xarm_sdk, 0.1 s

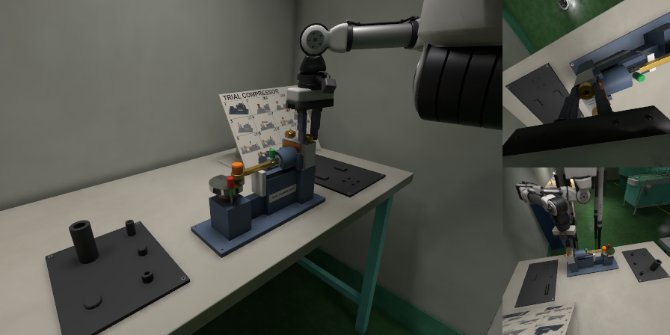R 593 -113 188, 1 0 -100, 14 99 0, 27. Base. Camera 123 402 382, 75 -54 -38, -59 -81 -2
arm.set_servo_cartesian([592.9, -113.3, 188.3, -179.9, 0.4, 171.7])
arm.set_gripper_position(209)
base.move(0.0, 0.0, 0.0)

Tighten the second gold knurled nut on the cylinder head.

arm.set_servo_cartesian([591.0, -111.8, 188.3, -179.9, 0.4, 142.2])
arm.set_gripper_position(93)
